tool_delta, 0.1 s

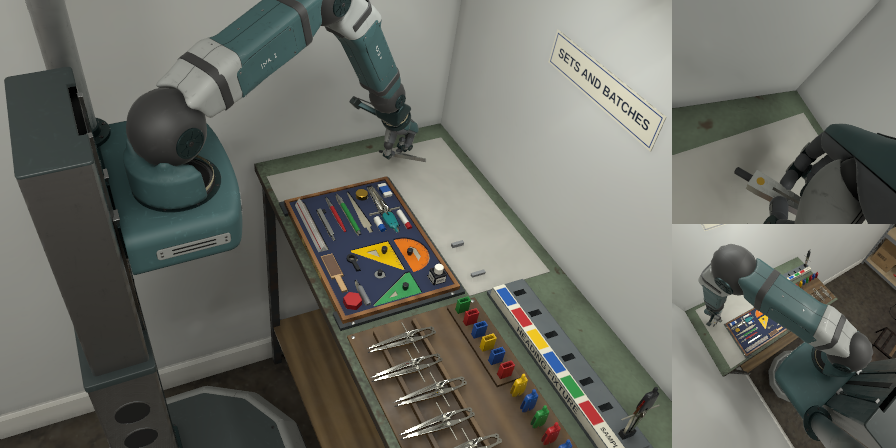R 174 1019 1280, -13 99 -9, 70 15 70, 3, tips 18 33 106, 18 59 108, 7 44 64. Base. Camera 1893, 2 70 72, 100 -3 0

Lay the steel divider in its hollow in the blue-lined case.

R491476500519479466497t500505497i501493496m500501499 B500500500
